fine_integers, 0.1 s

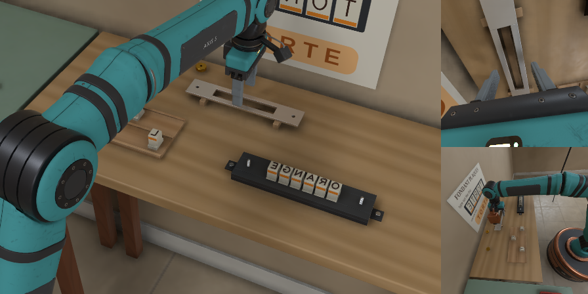R 855 -189 52, 0 0 -100, -100 9 0, 62. Camera -122 -441 897, 67 21 -71, 32 -95 2
85514,-18871,5162,-21160,23219,59,6212

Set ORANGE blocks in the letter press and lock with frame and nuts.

85499,-18935,3771,-21157,23217,56,6212
